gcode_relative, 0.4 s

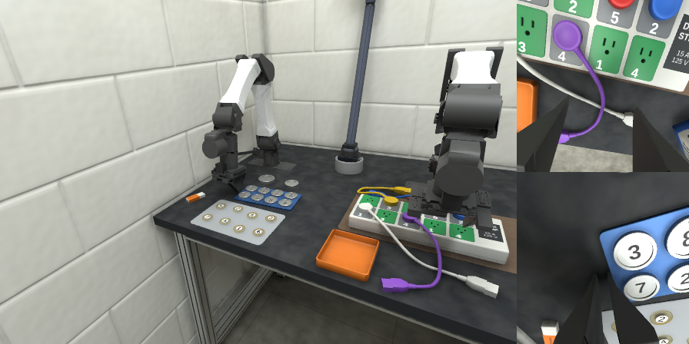R 324 -283 14, 11 -2 -99, 3 100 -1, 13. L 397 294 101, -10 0 -100, -3 100 0, 75. Camera 1014 251 455, -77 -50 -40, -52 85 -7

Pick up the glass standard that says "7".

T1 G91 G1 X2.5 Y-6.2 Z33.1 A2.1 B-0.8 C-0.1 S12.5
